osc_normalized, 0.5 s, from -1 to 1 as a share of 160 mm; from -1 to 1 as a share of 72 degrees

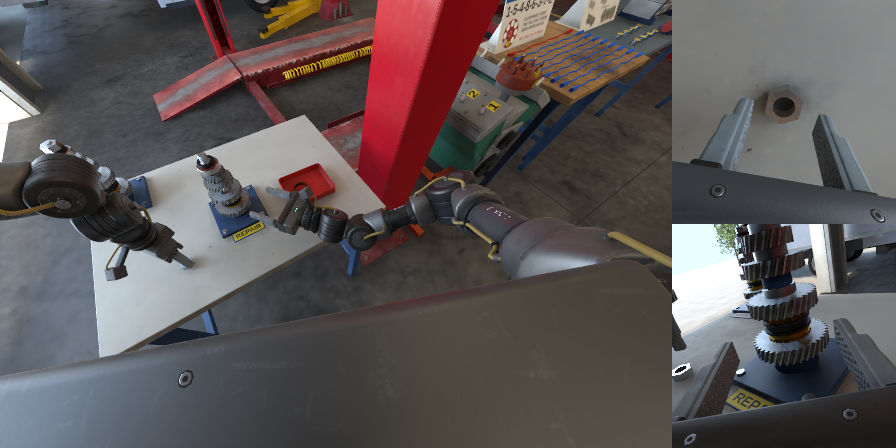R 512 125 100, 50 87 2, 87 -50 0, 79. L 405 365 50, 0 0 -100, 51 86 0, 50. Base. Camera 116 -12 611, 49 -9 -86, -17 -98 0

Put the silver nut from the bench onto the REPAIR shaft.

[0.000, 0.000, 0.000, 0.000, 0.000, 0.000, -0.43, 0.010, -0.002, -0.180, 0.000, 0.000, 0.000, 0.09, 0.000, 0.000, 0.000]
